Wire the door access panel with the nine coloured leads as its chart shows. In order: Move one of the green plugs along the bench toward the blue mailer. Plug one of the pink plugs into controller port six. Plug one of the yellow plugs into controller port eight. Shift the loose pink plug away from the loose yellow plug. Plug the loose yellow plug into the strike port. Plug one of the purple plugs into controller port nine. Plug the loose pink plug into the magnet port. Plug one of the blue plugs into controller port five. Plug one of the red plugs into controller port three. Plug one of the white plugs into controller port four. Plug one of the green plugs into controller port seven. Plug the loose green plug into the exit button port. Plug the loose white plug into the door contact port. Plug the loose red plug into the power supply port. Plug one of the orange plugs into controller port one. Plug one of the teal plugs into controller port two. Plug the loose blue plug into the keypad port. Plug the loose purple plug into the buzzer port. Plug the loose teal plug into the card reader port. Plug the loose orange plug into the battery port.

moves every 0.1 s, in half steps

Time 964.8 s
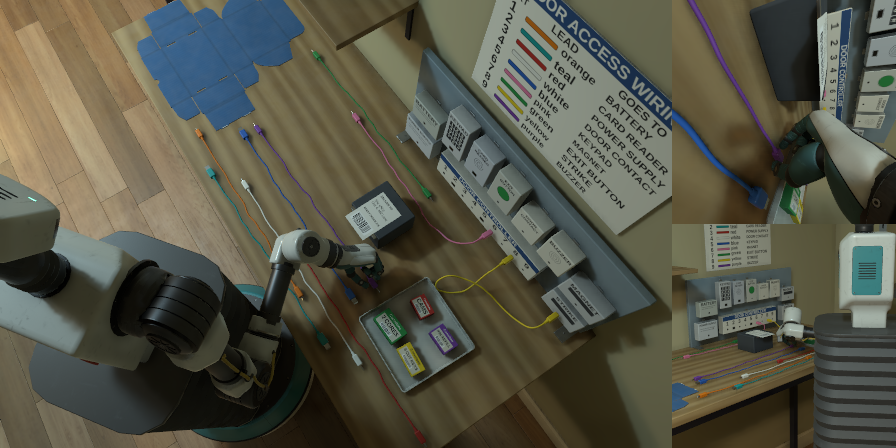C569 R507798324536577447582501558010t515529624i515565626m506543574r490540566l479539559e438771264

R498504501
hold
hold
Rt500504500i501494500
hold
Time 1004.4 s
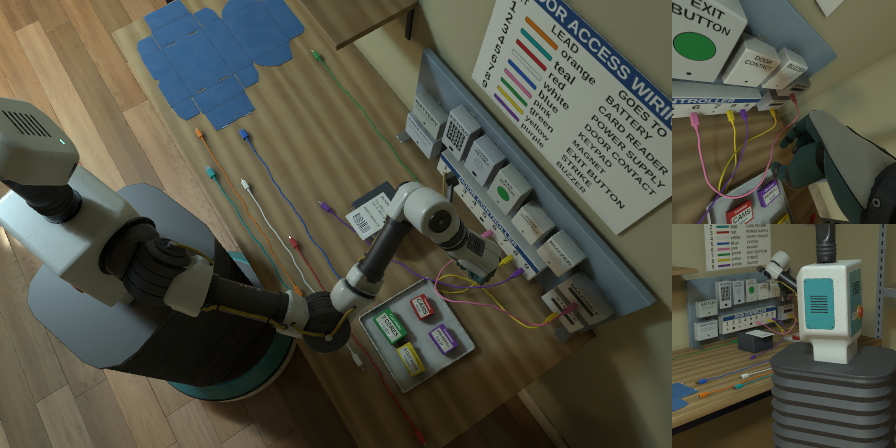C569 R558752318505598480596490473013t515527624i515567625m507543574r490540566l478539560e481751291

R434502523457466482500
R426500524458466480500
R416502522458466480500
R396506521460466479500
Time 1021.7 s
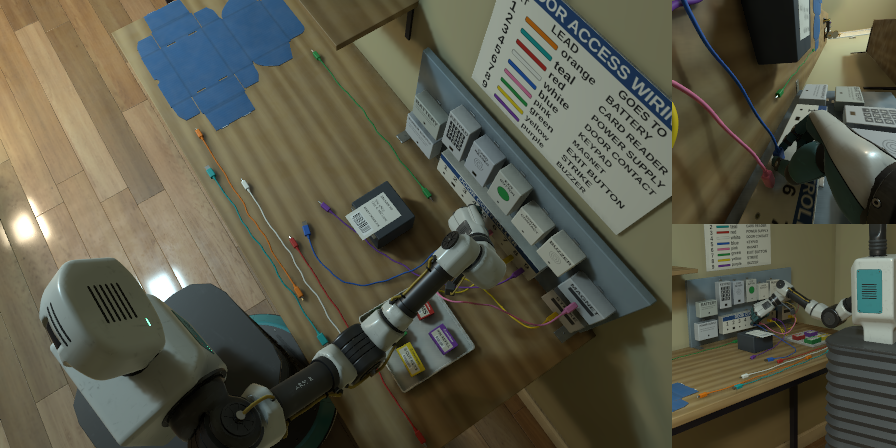C569 R571785355555572542437503578003t518535623i516560625m507545562r490543555l478542551e497766277

Rt501525489i505475488
Rt500517494i503483493m500500499
Rt500509497i501491497
Rt500501500i500499500m500500501
Rt500498500i500501500m500500501
Rt500497500i500503500
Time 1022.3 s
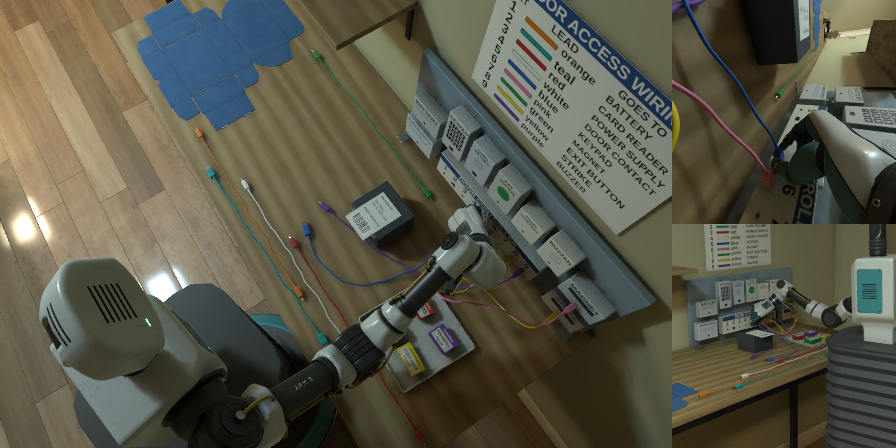C569 R571785355555572542437503578006t518533624i515563625m507545563r490543555l478542551e497766276

R496496500
hold
R492488497500502500500t500498500i500499500m500500502r500499502l500499501
R486472492501504502500t499498500i499500500m500499507r500498506l501497503
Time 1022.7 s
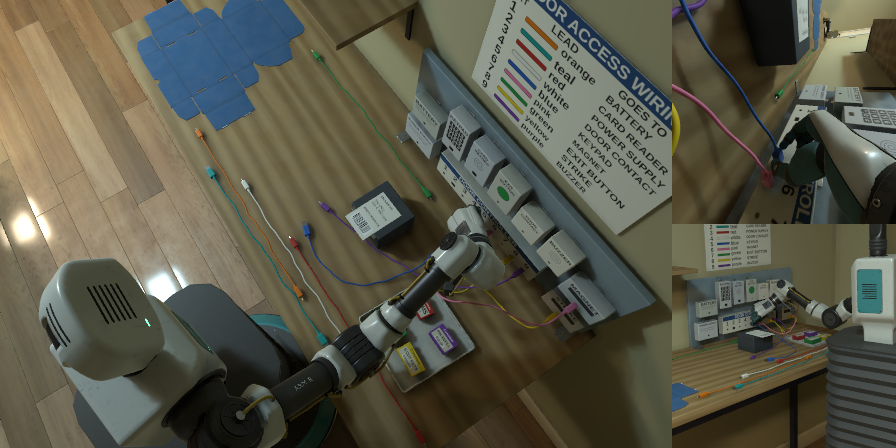C569 R570784355555573541438503578009t517531624i515564625m507545564r490543556l478541551e497766276

R480450482503508503500t498498500i500501500m499498507r500499504l500499504
R473432470508514505500t498498501m499499503r500499507l501499503
R472422444510520505500t498499501m499500506r500499506l501499506
R473418418510526505500i500499500
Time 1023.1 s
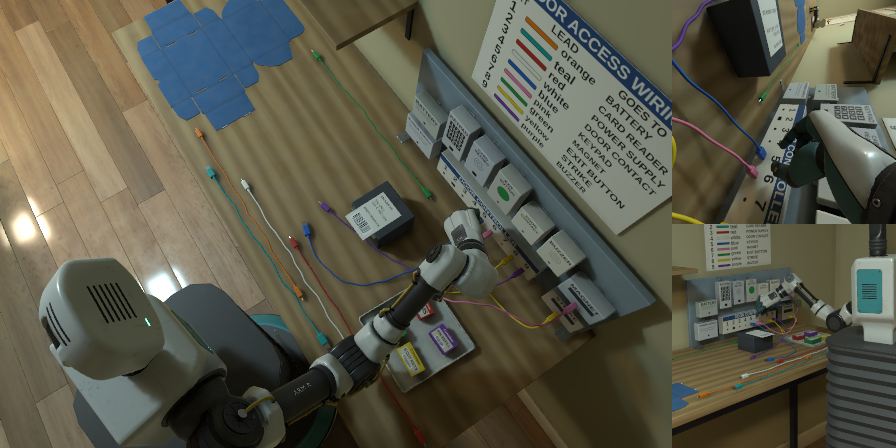C569 R566771346557572539447497584011t515528625i516565625m506543571r490541564l479539557e495771271

R479430395507526502500m500500505
R484448380499526498500
R487466372493526494500
R490478369491526488500
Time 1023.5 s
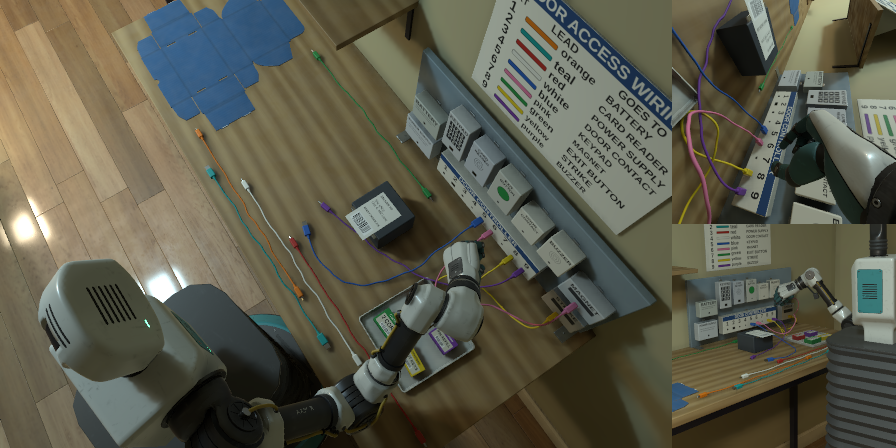C569 R563762322565571527463498593010t515529625i516564625m506543574r490541566l479539559e496777253

R500490384498528479500
R521500415513530467500
R537508447524528456500
R547512467526524449500
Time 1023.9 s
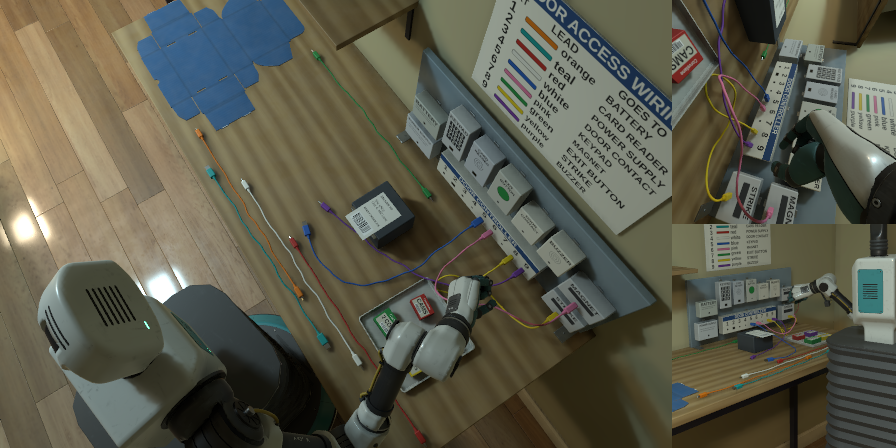C569 R569762305584551519481495598010t515529625i516564625m506543574r490541566l479539559e492781228

R546514474519518443500
R538514470507516440500
R524512467494514440500
R513510467481512441500
